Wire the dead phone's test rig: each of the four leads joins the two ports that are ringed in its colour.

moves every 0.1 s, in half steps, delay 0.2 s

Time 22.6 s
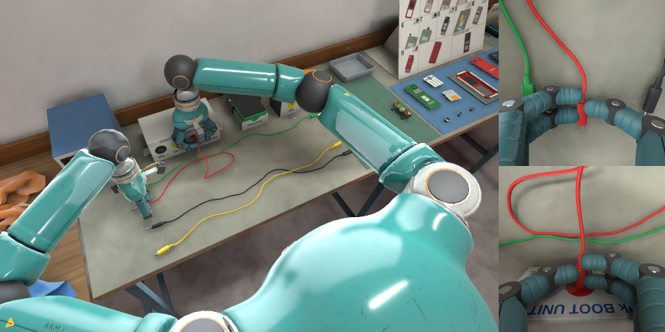C555 R467663380501600499411500454002t500489629i512507630m488508631e540618381 L435673338500600500545500411002t500511628i512493630m488491630e407624270

L500498500
Rt500513491i500490494m500488493 L500492500500502500500
R501498499t500503497i500500498m500499497 L499484501500514500500
R501496499t500496501i500508501m500506500 L497474500501528501500
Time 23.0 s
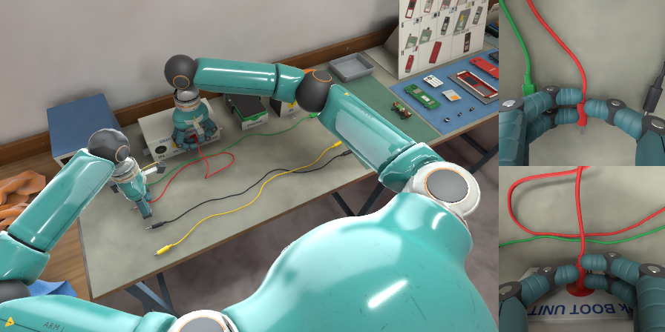C555 R467663380501600498411500454002t500489629i512507630m488509631e540618381 L435672338500600500545500411002t500511628i512493630m488491630e407624270

R501490499t500494501i500509501m500507500 L492468500501540501500
R501480499501500501500i500508501m500506500 L483464500500546503500
R503466497507496507500i500504500m500503500e514476508 L473466499500550503500
R501454493513490512500t500499500i500501500 L467470497501552501500
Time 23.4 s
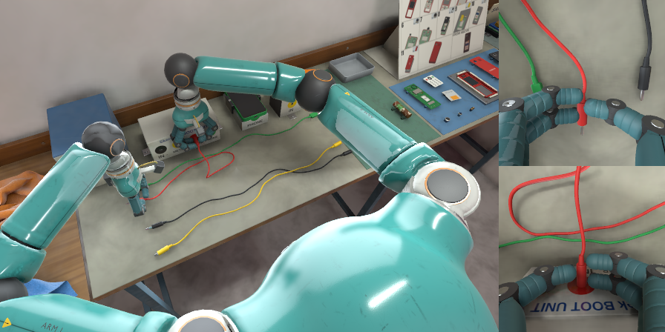C555 R467661380501600499411500454014t500484630i512515631m488515631e540617381 L433666338499600500519500402002t500511628i512493630m488491630e407622270

R492446473519486515500 L463474495501550501500
R478444454523486519500t500501500m500499500 L460478495501550501500
R462446444525484521500 L456488494500552503500
R449448449523484522500 L453496494500552503500
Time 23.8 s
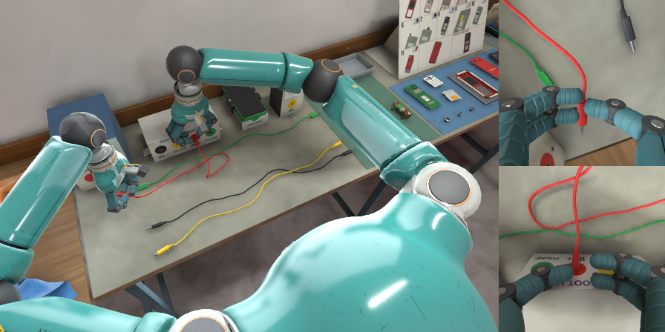C555 R466652376491599509415497447016t500483630i512516631m488516631e543612383 L427660337499600501486501401002t500511628i512493630m488491630e407620268

R437452459523484522500 L452502496501552501500
R427456472525484521500 L455508495501550501500e498494484
R422460486525484521500 L460514498502550504500
R418462499525484523500 L465518502503552503500
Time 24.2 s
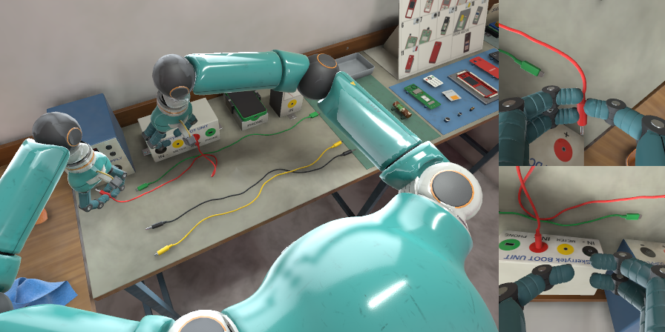C555 R454641367473593525423495436015t500484630i512516631m488515631e538605378 L417659336499600502449501414002t500511628i512493630m488491630e406619264

R417468512525484523500 L470516508501552501500
R418472522525484523500 L478510512500550503500
R419478530526482522500e480496478 L488506513500544503500
R420482537525484521500 L493504510501536501500
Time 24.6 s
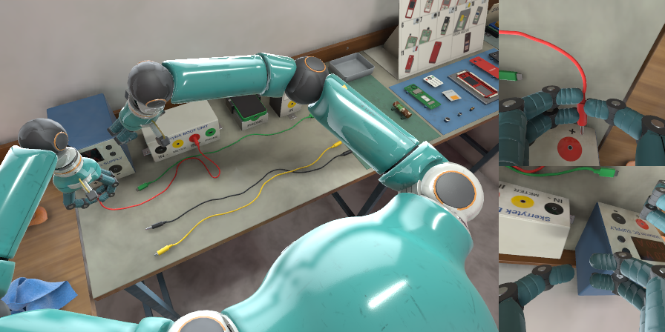C555 R435633368455582537432496427015t500484630i512516631m488515631e531602371 L409663337498600503421500439002t500511628i512493630m488491630e406620262

R425488542520486519500 L496500507501520501500
R432496543517488517500
R446508540510494510500 L501500501500500500500
R461518532504498504500
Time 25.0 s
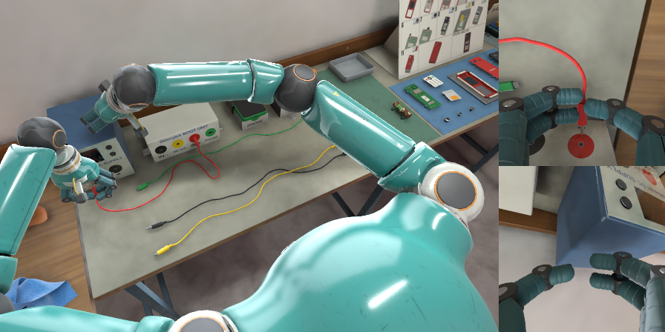C555 R418629376440568543441499419015t500484630i512516631m488515631e526602365 L408663339498600504410500457002t500511628i512493630m488491630e406620264

R481522517
R494524506
R499522501
R500516500
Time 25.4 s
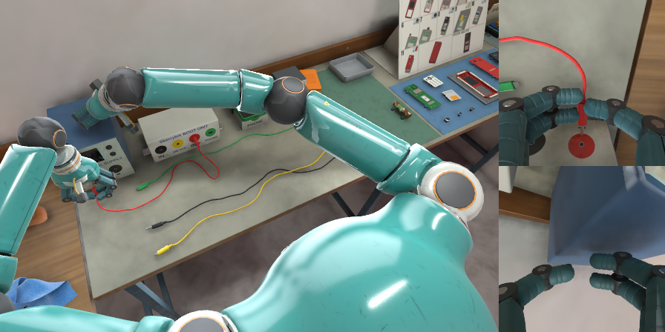C555 R411632381437564544443501418015t500484630i512516631m488515631e521606361 L408663339498600504410500457002t500511628i512493630m488491630e406621264

R500514500
R501514501499500499500i500500501
hold
hold
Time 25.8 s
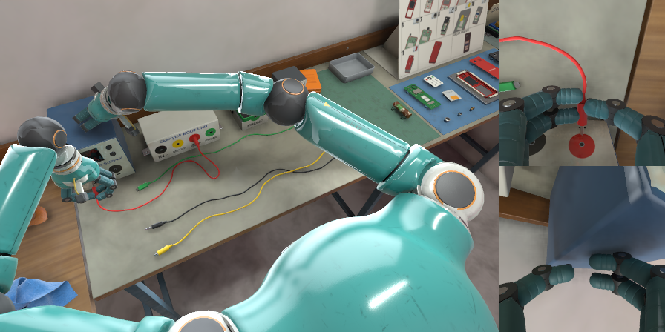C555 R410633381437564544443500418014t500484630i512515629m488515631e521607361 L408663339498600504410500457002t500511628i512493630m488491630e406620264

R501516501i500501502 L497500503500502500500
R501518501 L494500506
R501520501 L495498509500502500500
R501524501i500501503 L493498510500502500500
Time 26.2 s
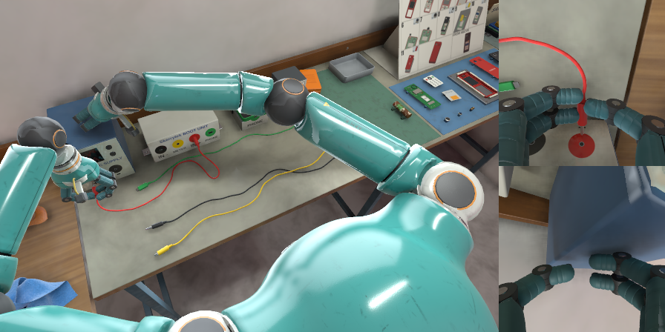C555 R410633381436563544443500418014t500484630i512515629m488515631e521607361 L408663339498600504409500458002t500511628i512493630m488491630e406621264

L493500510500504500500
L495500509
Ri500502504 L496500510
L495500511
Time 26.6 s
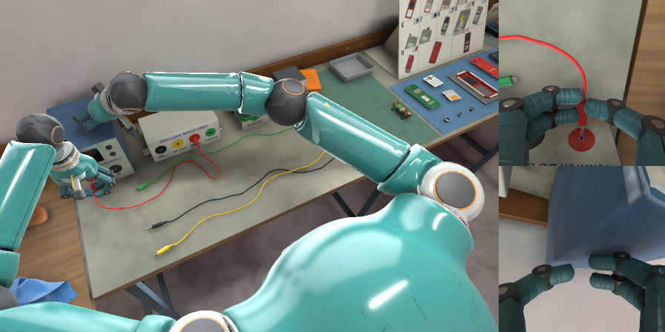C555 R410633381436563544443499418014t500484630i512514629m488515631e521607361 L407663341498600504409500460002t500511628i512493630m488491630e407621267

Ri500503504 L493502513
R503526503i500503504 L492502512
L493500510
L493500513
